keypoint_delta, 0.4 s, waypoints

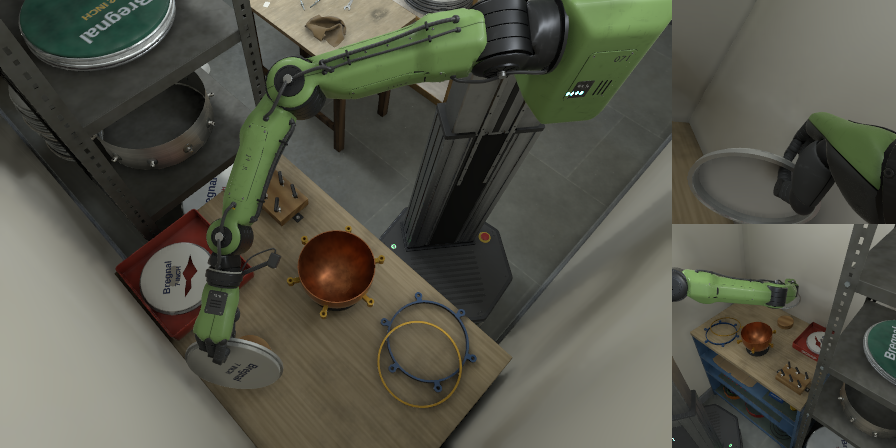R -203 877 178, -8 90 -43, -16 -43 -89, 0, tips 18 38 106, 19 51 107, 6 44 63, -10 42 57. Base. Camera 1116, 0 89 46, 100 0 0

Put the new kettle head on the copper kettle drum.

R583488468459497511445496518t501503498i501495498m500501500r500501499 B500500500
